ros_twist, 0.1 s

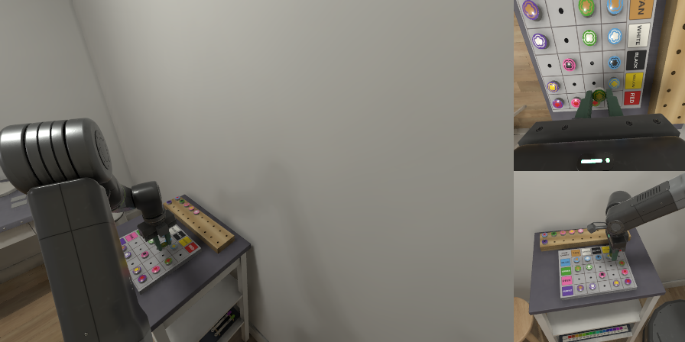R 505 -243 76, 0 0 -100, 1 -100 0, 25. Camera -108 -68 685, 58 -65 -49, -75 -67 0

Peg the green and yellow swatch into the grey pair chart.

twist: {linear: {x: 0.017, y: 0.029, z: -0.028}, angular: {x: 0.00, y: 0.00, z: 0.00}}
gripper: {position: 0.000}
